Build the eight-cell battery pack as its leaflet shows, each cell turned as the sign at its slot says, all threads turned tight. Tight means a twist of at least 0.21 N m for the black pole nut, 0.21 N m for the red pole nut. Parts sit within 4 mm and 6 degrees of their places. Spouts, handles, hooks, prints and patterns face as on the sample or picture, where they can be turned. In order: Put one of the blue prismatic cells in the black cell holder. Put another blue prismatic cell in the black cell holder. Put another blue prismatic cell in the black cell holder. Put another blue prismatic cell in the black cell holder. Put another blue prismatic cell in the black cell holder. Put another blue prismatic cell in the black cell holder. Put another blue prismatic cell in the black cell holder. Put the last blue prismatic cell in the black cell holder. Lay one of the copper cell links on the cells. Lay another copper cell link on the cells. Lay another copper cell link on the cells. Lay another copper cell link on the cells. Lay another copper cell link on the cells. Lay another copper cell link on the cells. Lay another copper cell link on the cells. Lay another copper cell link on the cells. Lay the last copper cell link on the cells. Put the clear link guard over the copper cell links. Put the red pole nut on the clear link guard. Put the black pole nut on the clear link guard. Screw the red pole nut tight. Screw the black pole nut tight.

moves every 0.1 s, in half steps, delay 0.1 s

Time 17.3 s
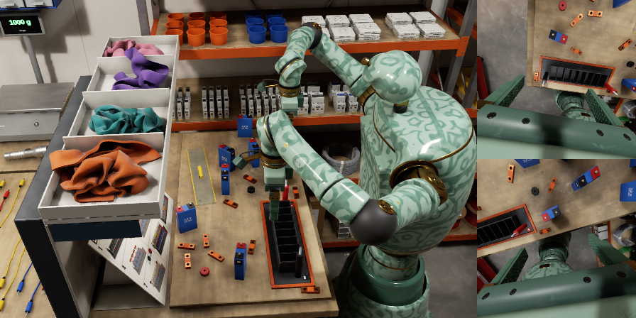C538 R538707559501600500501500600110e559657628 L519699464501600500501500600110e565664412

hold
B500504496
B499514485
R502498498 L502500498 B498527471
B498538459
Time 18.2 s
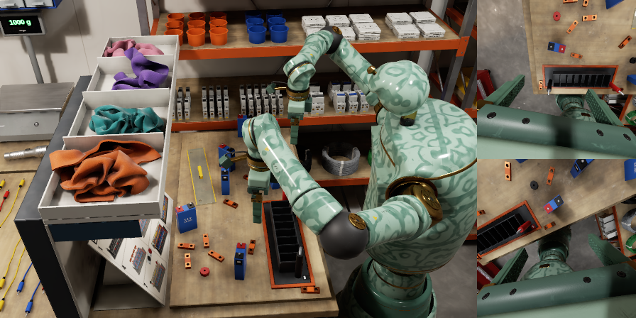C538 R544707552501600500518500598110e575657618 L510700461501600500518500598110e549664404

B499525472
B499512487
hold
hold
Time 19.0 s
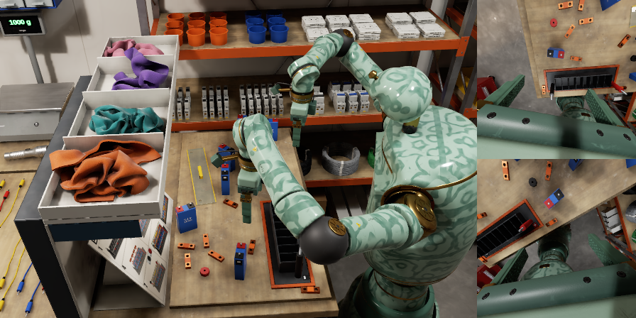C538 R546707550501600500525500597110e583657612 L506699461501600500524500597110e539664400

R465518573500526500500 L519524584500492500500
R455524593500536500500 L524532606500488500500
R449526603500544500500 L528538619500484500500
R446528606501550502500 L530538623500482500500
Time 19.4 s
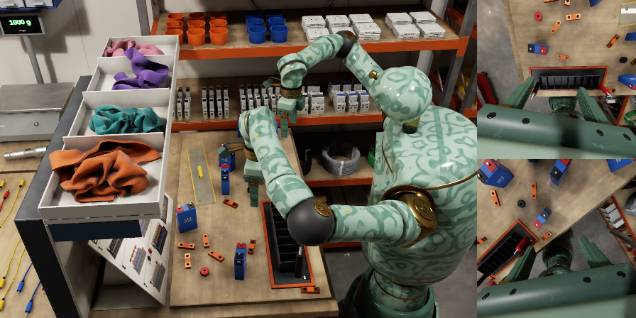C538 R538711565501600499544500590078e587661617 L510705480501600499518501598078e534662410

R445528608503554501500 L530538623502482499500e469500598
R445528608503558501500 L530538623502482499500e473506605
R445528608503560501500 L530540623503480501500
R446530606501560502500 L530542625501480502500
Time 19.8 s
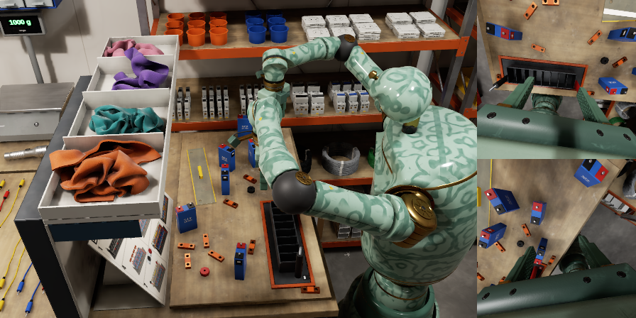C538 R526717587501600499575500566078e589666622 L516713505501600499505501600078e528661432

R446530606501558502500 L530540625502480499500
R447532608502558499500 L530542623502480499500
R444532607502556499500 L527544622503482501500
R445534602503550501500 L527544620503484501500
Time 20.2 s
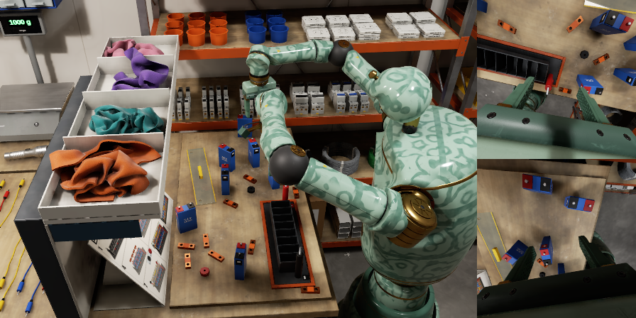C538 R515723609501600498596499530078e587671622 L522722531501600498490502599078e527663456

R451534594503542503500 L526544611503486501500
R458532583503534501500 L524542599503488501500
R469526559501522502500 L517536572503492501500
R480522534501512502500 L510528543
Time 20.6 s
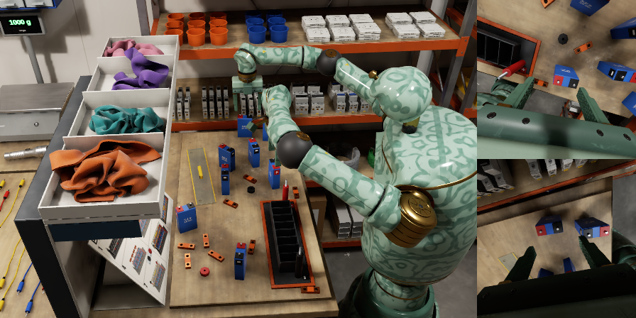C538 R505730628501600498600499501078e577677617 L527731553501600499481501598078e533669480

R490512514503506501500 L504514520503498501500
R497502503503502501500 L502504506
hold
L499498498500500500500
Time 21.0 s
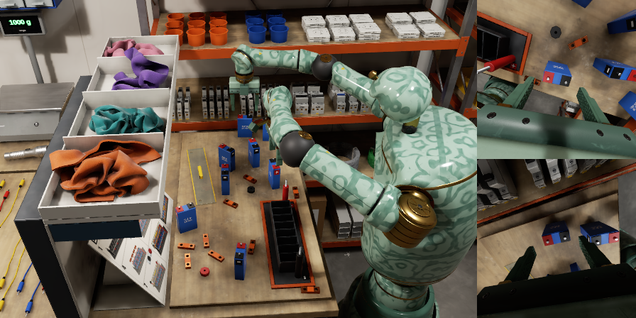C538 R503733631500600498600500498078e573680614 L527734557500600500480500598078e536673485

hold
hold
L502500499
hold
hold
R502498499 L502498499
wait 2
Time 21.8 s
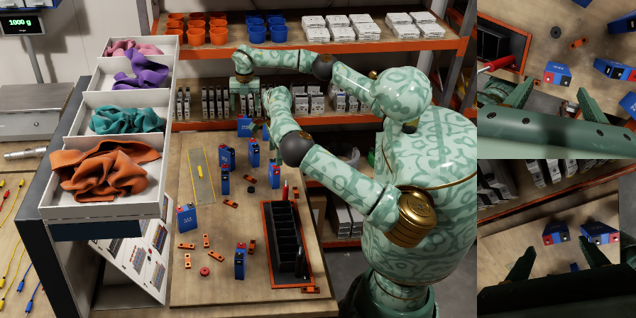C538 R503733631500600499600500498078e573680614 L527734557500600500480500598078e536673485

R501518497 L500518500
R501540497500502500500 L497540499
R499556498 L498556501
R500558500 L500556500
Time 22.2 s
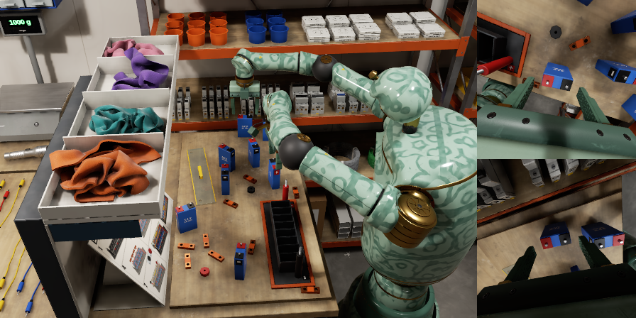C538 R503738630500600499600500497078e573681615 L527740557500600499480501598078e535675485

R502548499 L502544499
R502532499 L501528497
R499514498 L502514499
R499506498 L502506499
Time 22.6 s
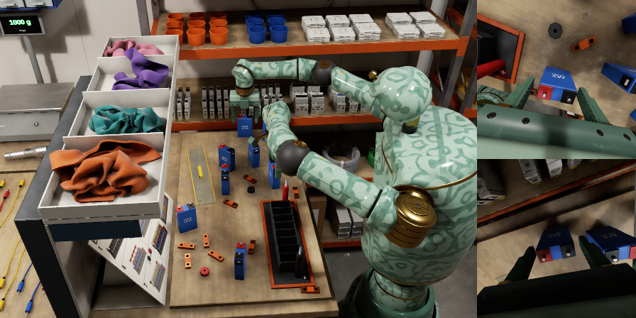C538 R503747630500600498600500497078e573687616 L527748557500600499480501598078e534680486

L502502499
hold
hold
R502498499500500500469 L500498500500500500469
hold
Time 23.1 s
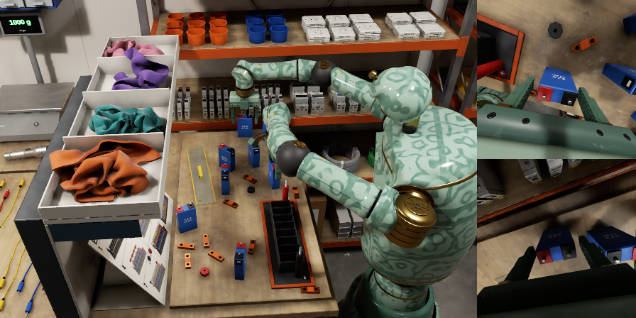C538 R503748630500600499600500497078e573687616 L527749557500600499480501598078e534681486

L502500499
hold
hold
hold
L502478499
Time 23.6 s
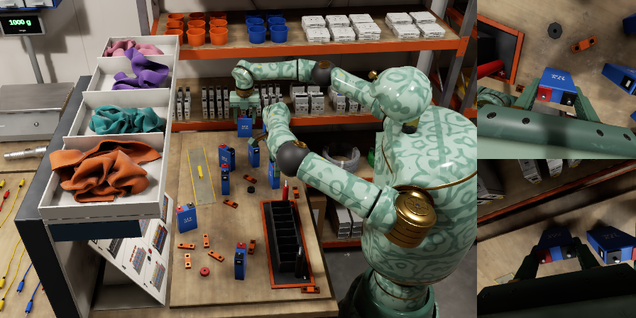C538 R503748630500600498600500497058e573687616 L527749557500600499480501598058e534681486

L501452497500502500500
L501418491501510502500
L502396480502520499500
L502386461504532499500
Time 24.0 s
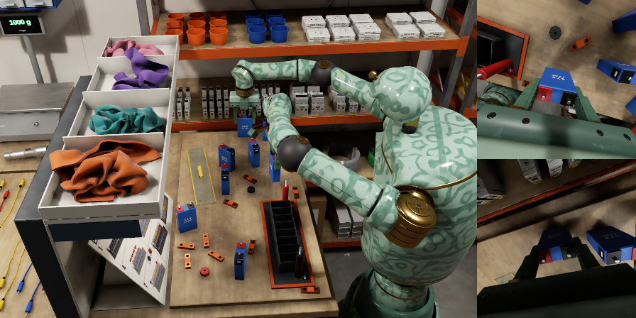C538 R503748630500600498600500497058e573687616 L527737556500600500485500599058e534676485

L502392441504542499500
L502410415504552501500
L504428398506562498500
L505450387506570498500
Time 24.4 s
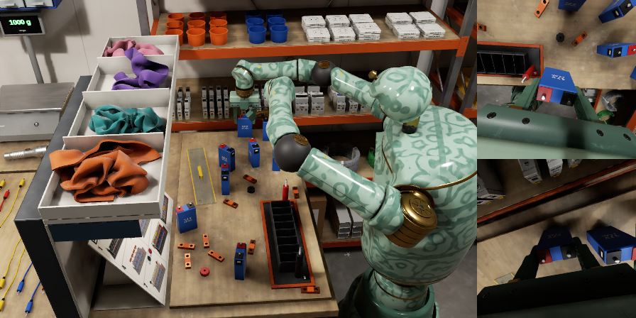C538 R503748630500600498600500497058e573687616 L528717542500600503517497599058e531665471

L504468383505576496500
L506486382505578496500e472536387
L506498382504578494500e479546391
L507508380503576495500e488550392
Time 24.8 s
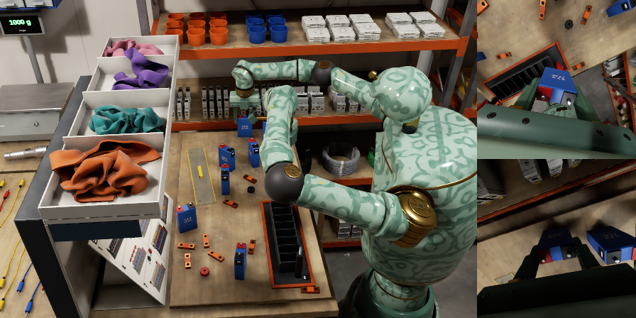C538 R503748630500600498600500497058e573687616 L529712518506600507565491576058e524668447

L506518378502576493500e497554394
L506530378502572493500e505560393
L506540382502566493500e513564399
L506550397501554496500
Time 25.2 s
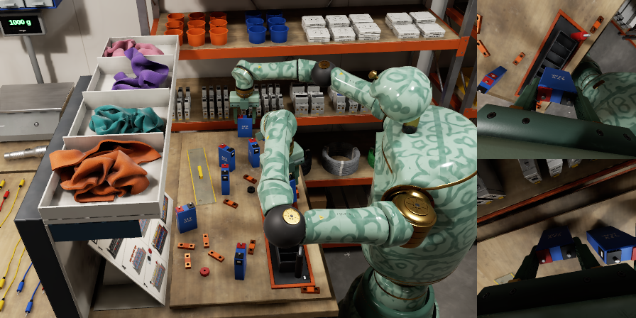C538 R503748630500600499600500497058e573687616 L530717494513599505593486533058e523679424

L506554416499542496500
L503550446499526498500
L503538472499514498500
L503520491499506498500
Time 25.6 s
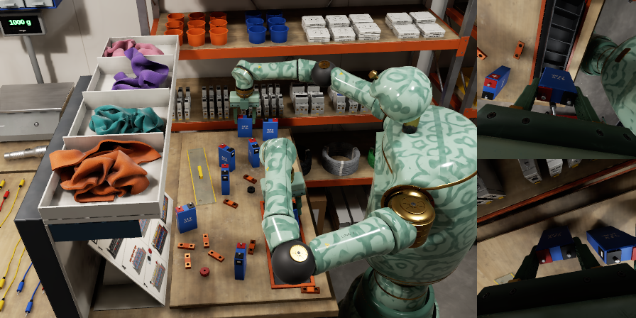C538 R503748630500600499600500497058e573687616 L531727479516599501598484508058e527691409

hold
hold
L502498499
L502500499
L500506500
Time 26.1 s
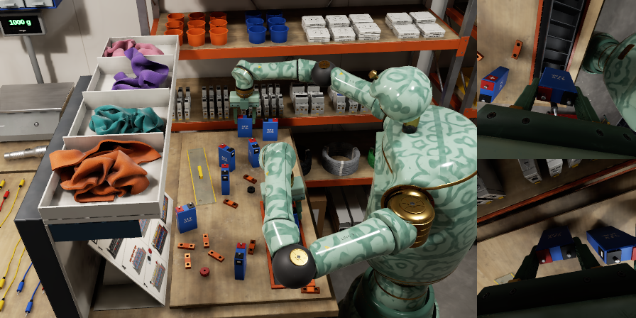C538 R503748630500600498600500497058e573687615 L531729478517599501598483506058e527693408

L501514502499502503500
L501522502
L500528500500500500500
L496532499
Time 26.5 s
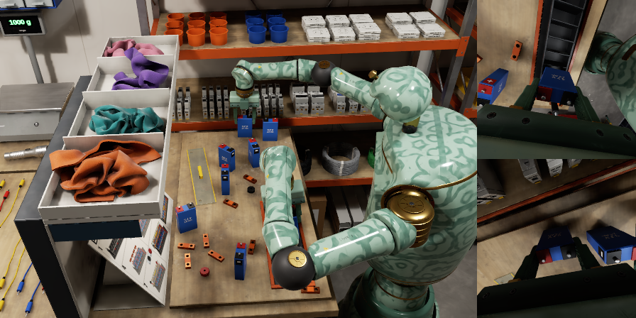C538 R503748630500600498600500497058e573687616 L531733479516599500599484505058e527695409

L493532498501500502500
L502532499499500511500
L511532501501500521500
L513532500499500523500
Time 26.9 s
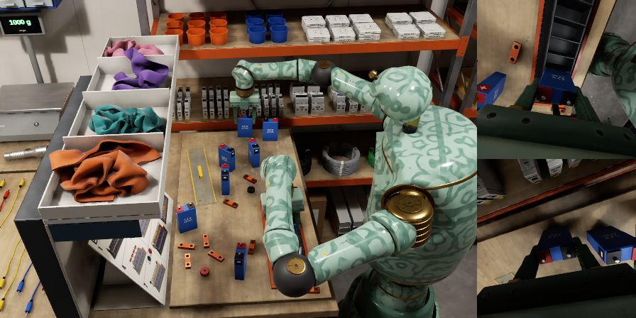C538 R503748630500600498600500497058e573687616 L531740479512599500599488506058e528700408

L510532499499500517500e503528501
L506524500499500509500
L504514499
L502506499
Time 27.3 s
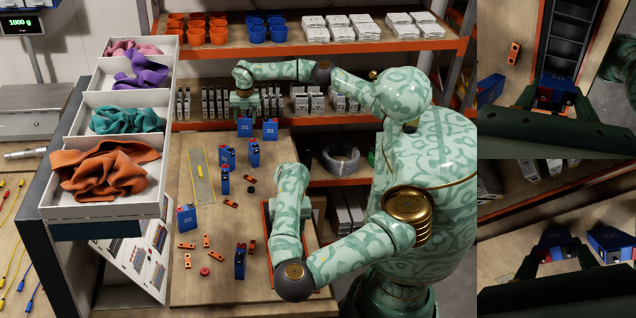C538 R503748630500600498600500497058e573687615 L533747479501600499600499506058e528705408

L502500499
hold
hold
R500476500 L502500499500500500514
R502450499
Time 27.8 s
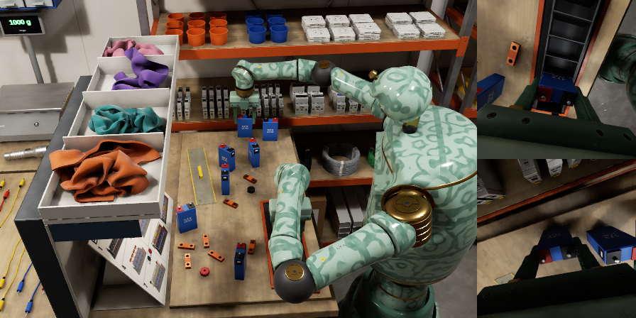C538 R503748630500600498600500497058e573687616 L533747479501600499600499506058e528706408

R503416491 L502498499
R509394476 L502492499
R512386454501500502500 L502476499
R516392434499498503500 L500458500
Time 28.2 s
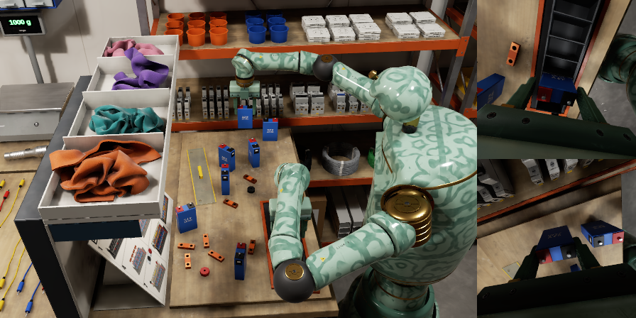C538 R503733628500600499600500497058e575679615 L533747479501600499600499506072e528705408

R521406415499498503500 L489442504503498501500
R525418403499498503500 L471436509505496503500
R527430395499498504500 L438442522509492503500
R527440388499498504500 L408450534514490504506e490494520
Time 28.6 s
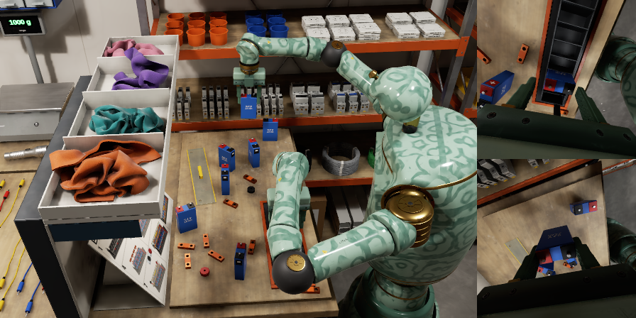C538 R507714612498600499600502498058e580668616 L530736480500600501600500507072e527697409

R527452384499498504500 L388464539516486505500e488514527
R528458381499498503500 L381474541519484506500e487522532
R529464377499498504500 L379484542520482510500e487528538
R530472374499498504500 L379488542521480512500e487534544
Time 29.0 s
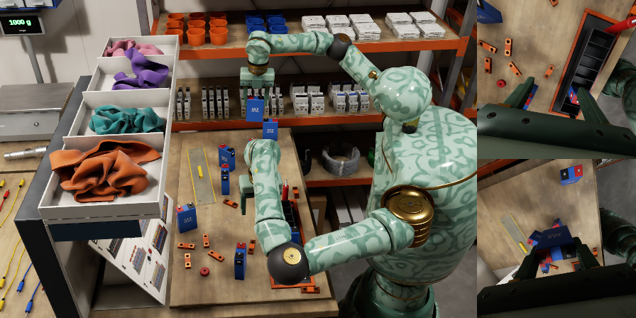C538 R513703589495600500600505500058e583661615 L508728487497599512599501516078e525698415

R530480374497496505500 L379494542521480512500
R530486374497496505500 L377500542521480512500
R530494374 L375504543521482514500
R530500374499498504500 L379510542520484515500
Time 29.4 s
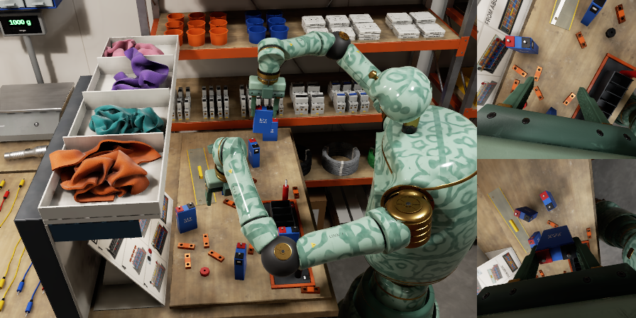C538 R519699564492600499600508502058e579658609 L483727496488596524595505530078e522703425

R532508372499496504500 L390516536514486512500
R532516374499496504500 L405522531512488511500
R532528378 L433526522507490508500
R530540381497498503500 L462526512504494507500
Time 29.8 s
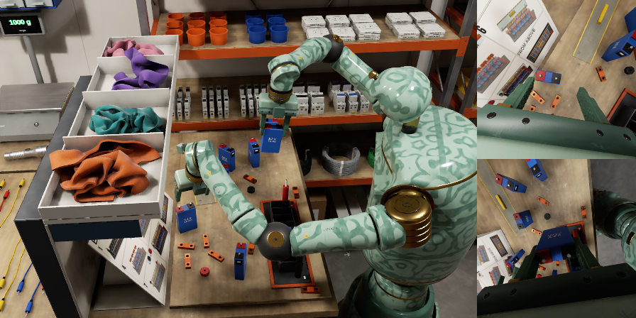C538 R525701539489599500599511504058e571657599 L460730504479592533592507540078e520706439

R528556388497498505500 L483516506
R528570398
R523582423499498503500
R518586446 L502500499
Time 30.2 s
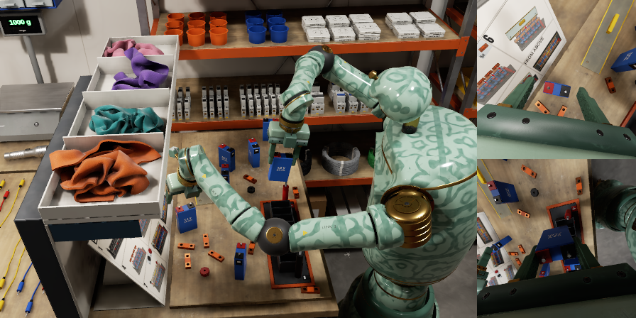C538 R531712516486599500599514505058e562661585 L455733505475591534590509542078e520707443

R512570471
R506548487
R503524497
hold
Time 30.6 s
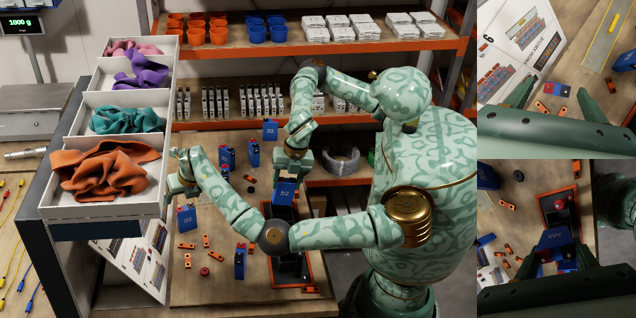C538 R533727509486599499599514505058e557669581 L455734505475591534590509542078e520708442

hold
hold
R504504499 L502518499501500496500
R504514499503500501500 L504540499501500491500
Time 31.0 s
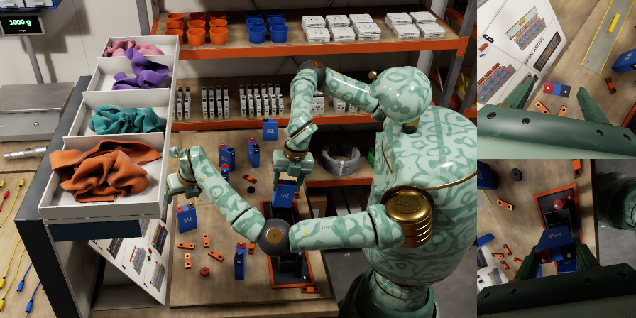C538 R533728509486599499599514505058e556670581 L455734505475591534590509542078e520708442

R504524499 L506556500500500487500
R502526499 L506556500500502487500
R506530500 L504546501501500491500
R511532501499500498500 L502530499501500496500
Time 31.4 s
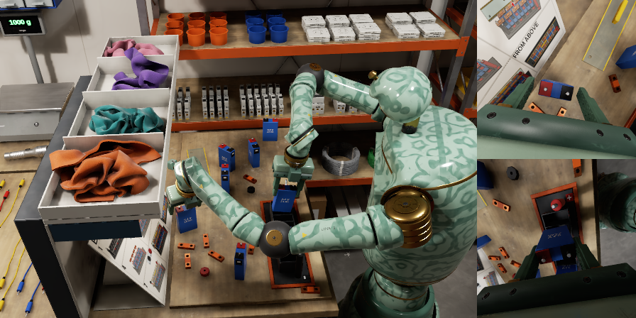C538 R534734509485599500599515505058e556672580 L456745505483592535591501541078e521711444

R502532499499500490500 L502516499
R492532501500500481500 L502506499498500501469
R492534501501500477500
R494534500502500480500 L502498499
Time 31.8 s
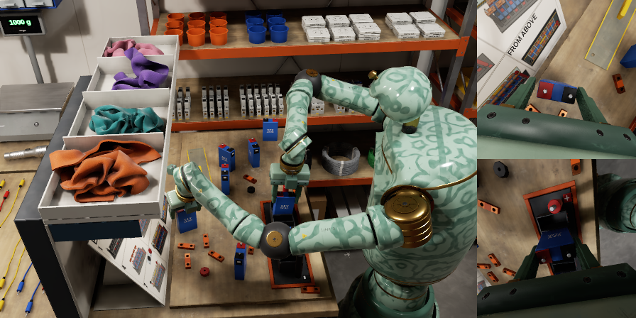C538 R533741509494600500600506505058e554677579 L456748505484593534591500542059e521713445

R496524499
R499514498501500496500
R502504499
R502500499
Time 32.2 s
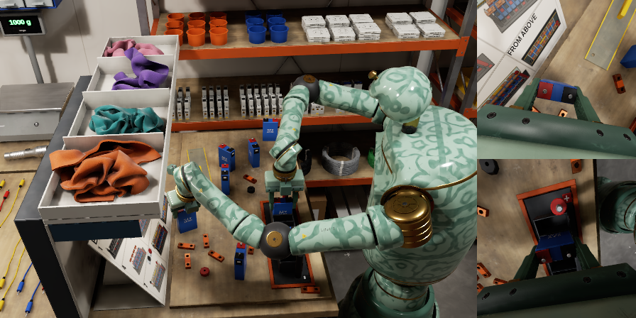C538 R532746509502600500600498505058e553681577 L456748505484593534591500542058e521713445

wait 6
R500500500500500500514 L502478499
L504458499
R500498500 L518446492502502499500
R502492499 L537444479501504497500
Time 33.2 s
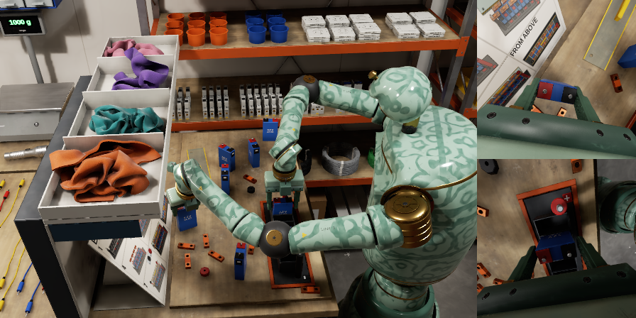C538 R532746509502600500600498505072e553681577 L456745505484593534591500542058e521711445

R502474499 L564440464501508497500
R501452502 L586436453503512497500
R492430513500504500500 L600440446503514495500
R481420532500510500500 L604444445502514493500
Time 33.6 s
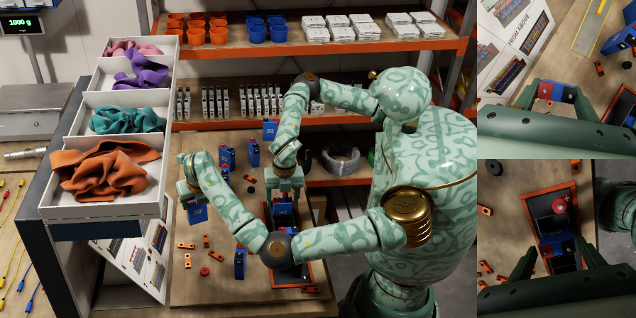C538 R532741509502600500600498505072e553678577 L467733499487592536593499537058e522711432

R461428561500518500500 L607450446501516491500
R446444587500524500506 L608454444501518491500
R437462605500528500500 L610458443501518491500
R434476608500532500500e521500552 L609462441501518491500
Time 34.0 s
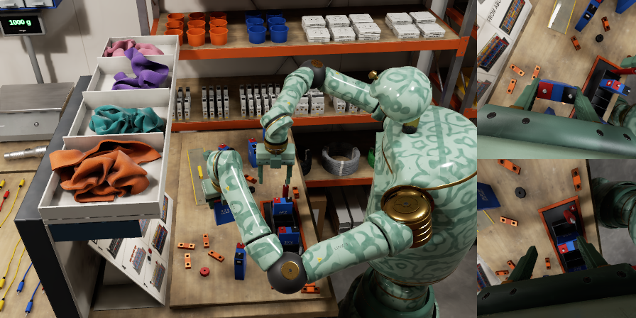C538 R524727520501600500600499494072e558670584 L489723488495592539596494527058e526706413

R431486611501534502500 L611470441501518491500
R431496611501536502500 L613478440501518491500e547486426
R433502610503536501500 L613492440499516492500e552494428
R433506610502536499500 L608508439499516492500
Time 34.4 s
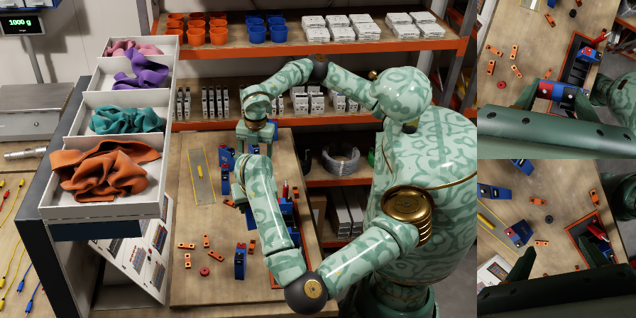C538 R510723542501600498596498471078e562670594 L511717476504592540598489515058e534702397

R432512608500534500500 L591534449499512492500
R432518608501532502500 L566552464500508494500
R438528600503528501500 L540552481501506496500
R446530585503522501500 L518540492
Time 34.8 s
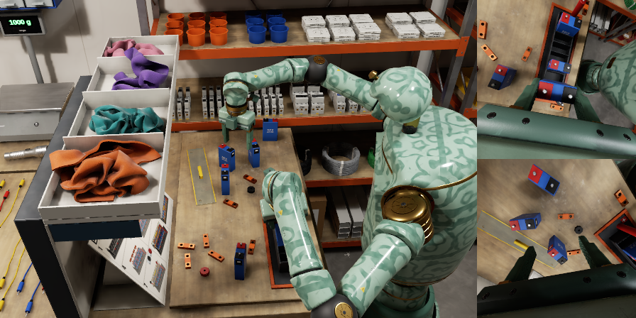C538 R495726565501600497585498448078e561673595 L529723466511591539599485507058e547704384

R462534559503514501500 L505522496
R480530534503508501500
R492518515
hold
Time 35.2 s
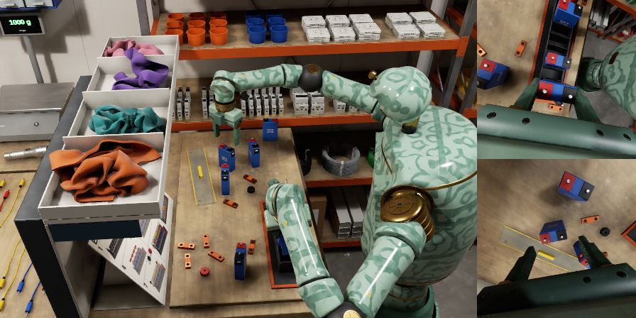C538 R487732578501600498579498438078e558679591 L531729465513591539598484506058e550705381

R499500498
hold
hold
R502520499 L503506501
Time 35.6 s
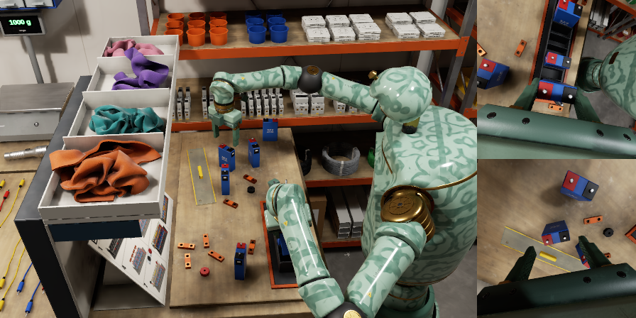C538 R486733579501600498578498438078e558679591 L532728464513591539598484506058e550705381

R502540499 L503516501
R501556502 L500524500
R501558502 L497526499
R503548501 L496530499
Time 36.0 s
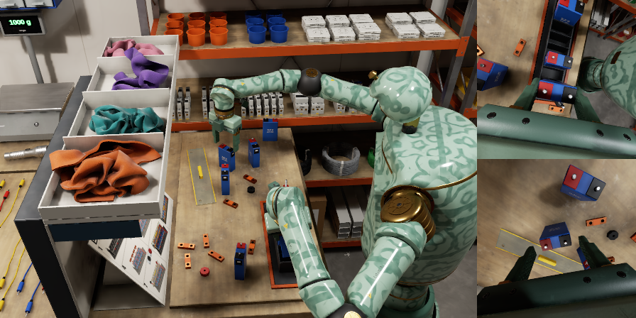C538 R486740579501600498578498438078e557683592 L532732465513591539598483506058e551707381

R502532499 L496532499501500502500
R502516499 L502532499499500511500
R500506500498500501469 L513532500498500520500
R500500500 L515532499499500523500
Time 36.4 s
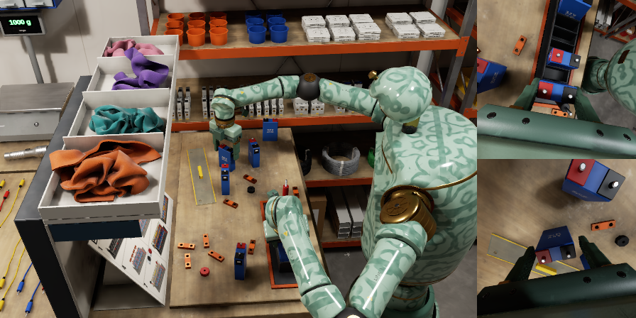C538 R486748579501600498578498438078e557687593 L531739465511591539599486506058e553709380

L512532498499500517500
L508524499
R502500499501500502500 L504514501499500503500
L502506499
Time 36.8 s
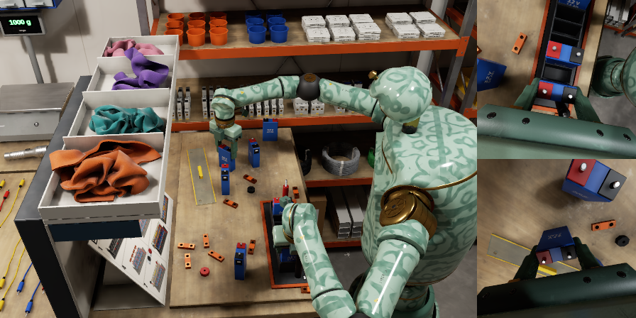C538 R486748579501600498578498438058e557687593 L533745465499592538600499506058e558709377

L502500499500500500500
hold
hold
R500478500 L502498499500500500514
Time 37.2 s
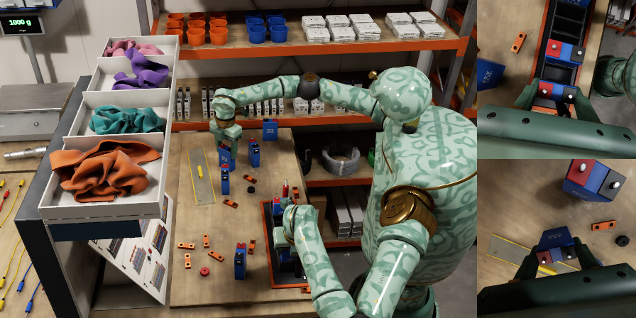C538 R486748579500600498578499438058e557687593 L533746465499592538600499506058e558710377

R501452497
R510420484501496502500 L502496499
R522402463503490501500 L502492499
R535402440503486501500 L502474499
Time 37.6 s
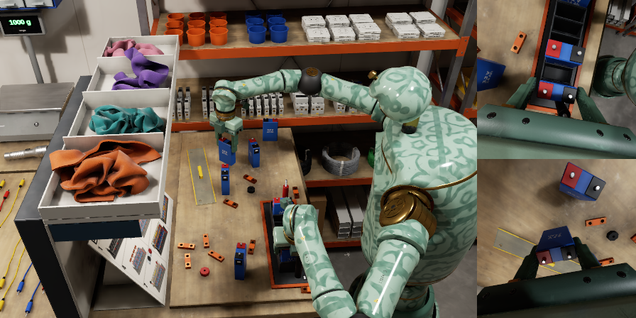C538 R487737577500600498580499439058e558682594 L533746465499592538600499505072e558710377

R546414422501484502500 L500454500
R552430409501480504500 L484432503496500499500
R554440402501476504500 L465420507489500499500
R557450397501474504500 L429430515481500500500
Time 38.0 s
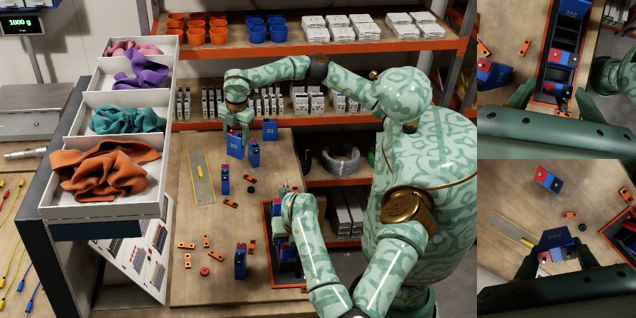C538 R497721560497600500587503450058e562670595 L531735465499593536600499506072e554708379

R558458395501474504500 L397450521472500499506
R559466392501472504500 L380472527466500499500
R561472390502470506500 L376488526464500499500
R562480387502470506500 L383498523468500500500
